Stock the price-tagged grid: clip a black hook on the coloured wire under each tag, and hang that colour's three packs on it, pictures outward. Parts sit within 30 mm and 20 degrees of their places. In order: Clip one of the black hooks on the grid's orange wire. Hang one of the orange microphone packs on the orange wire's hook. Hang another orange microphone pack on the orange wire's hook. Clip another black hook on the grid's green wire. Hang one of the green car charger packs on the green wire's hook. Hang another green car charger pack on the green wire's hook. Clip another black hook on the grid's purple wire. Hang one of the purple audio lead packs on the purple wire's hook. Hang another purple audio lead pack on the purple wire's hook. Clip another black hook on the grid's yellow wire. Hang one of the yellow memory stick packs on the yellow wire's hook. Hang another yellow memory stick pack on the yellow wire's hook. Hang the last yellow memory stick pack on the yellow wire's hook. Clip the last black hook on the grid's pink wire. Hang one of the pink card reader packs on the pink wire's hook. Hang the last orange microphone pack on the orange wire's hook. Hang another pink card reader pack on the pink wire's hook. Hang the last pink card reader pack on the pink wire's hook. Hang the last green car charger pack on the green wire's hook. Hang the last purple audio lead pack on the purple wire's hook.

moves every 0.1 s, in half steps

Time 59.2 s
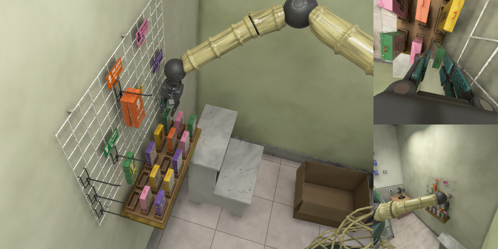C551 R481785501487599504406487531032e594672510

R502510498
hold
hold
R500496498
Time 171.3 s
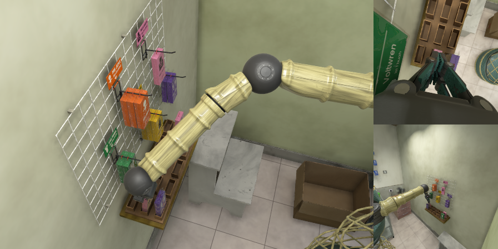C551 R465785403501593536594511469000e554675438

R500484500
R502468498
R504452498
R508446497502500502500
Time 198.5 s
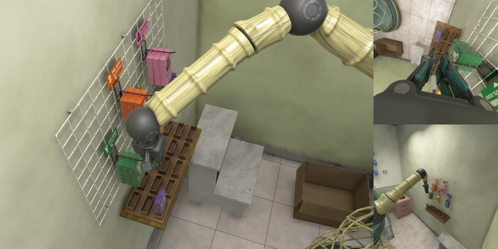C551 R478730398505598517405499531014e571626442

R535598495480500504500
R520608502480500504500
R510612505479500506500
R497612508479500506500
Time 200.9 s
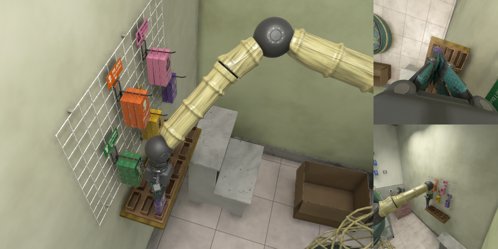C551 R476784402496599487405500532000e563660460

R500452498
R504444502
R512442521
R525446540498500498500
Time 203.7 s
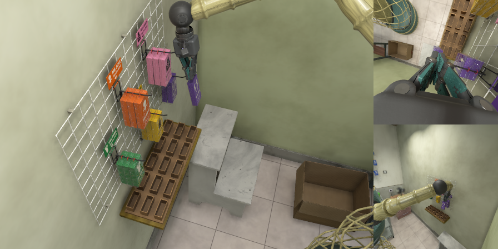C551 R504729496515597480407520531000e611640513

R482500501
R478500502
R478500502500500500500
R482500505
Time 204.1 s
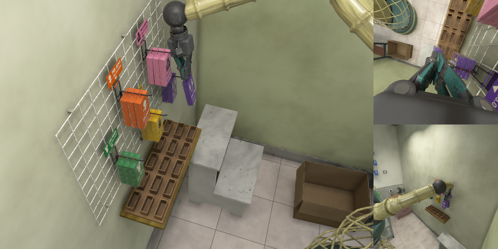C551 R499729497515597480407521530000e606641510

R486500505
R486504503502500504500
R482508503503500508500
R475508506505500516500
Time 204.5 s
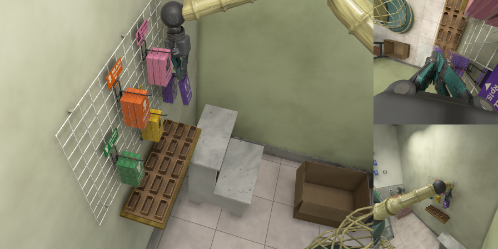C551 R496731498513597481407518531000e604643509

R471506508508500525500
R477504506508500525500
R486500505505500518500
R492498501
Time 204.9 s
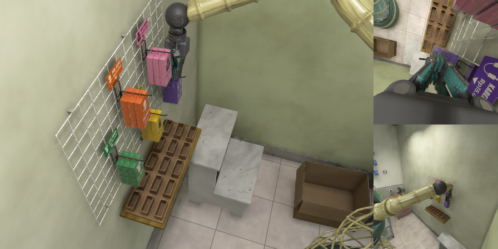C551 R491732500497599486405501531000e608642512

R498498500502500502500
hold
R500498498
hold
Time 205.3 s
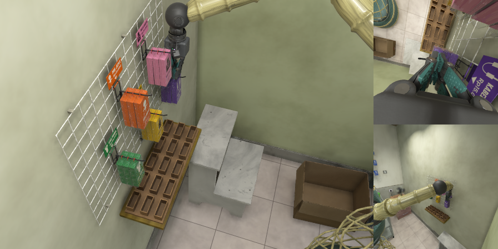C551 R490732500496599487405500531000e608642512

hold
R500500498500500500510
R502498498500500500508
R502498498
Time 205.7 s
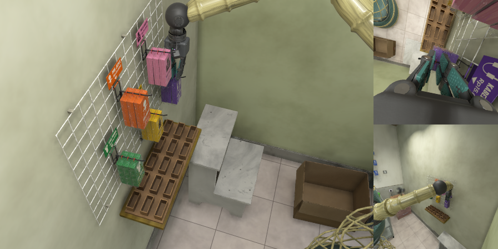C551 R490732500496599487405500531014e608642512

hold
R500498498
R500492498
R500484498
R502476498
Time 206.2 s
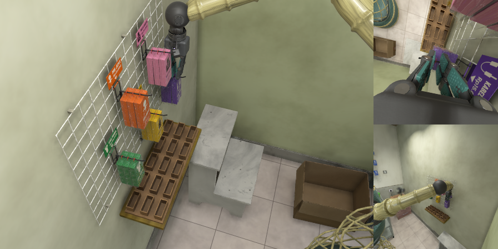C551 R490730500496599487405500531014e608641512

R504472496
R523478490
R545486483
R574490478
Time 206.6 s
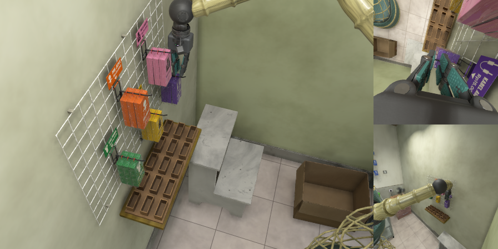C551 R495726498496599487405500531014e613638514

R595486469
R603486466
R603486464498500500536
R593488467
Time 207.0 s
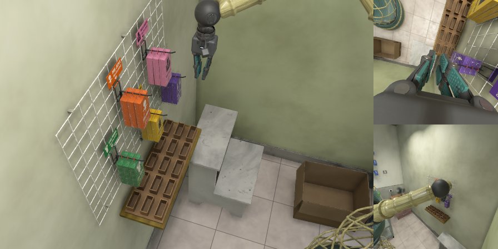C551 R517724491495599487405499531019e633634523

R576488476
R552492482
R531496488
R515498493
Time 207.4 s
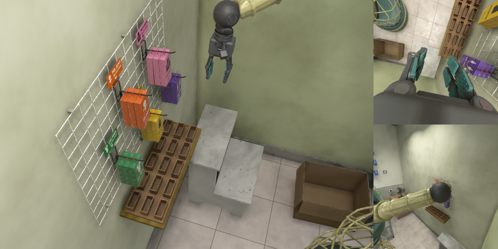C551 R529722487495599486405499531050e644635528

R504498496500500498500
hold
hold
hold
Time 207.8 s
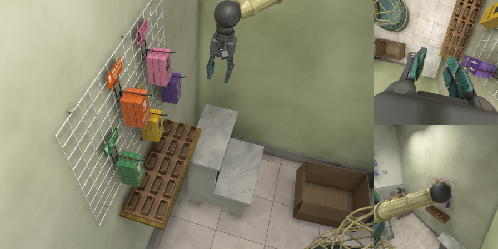C551 R530722487496599486405500531050e644634528

hold
hold
hold
hold
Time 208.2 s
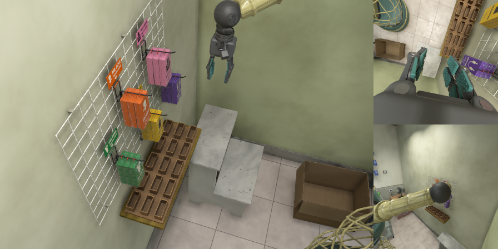C551 R530722487496599486405500531050e644634528

hold
hold
hold
hold
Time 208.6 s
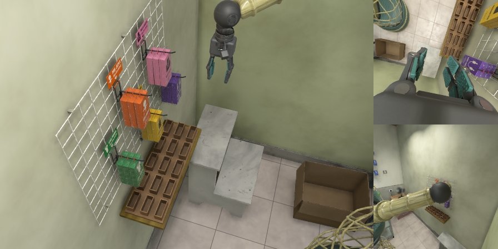C551 R530722487496599486405500531050e644634528

done
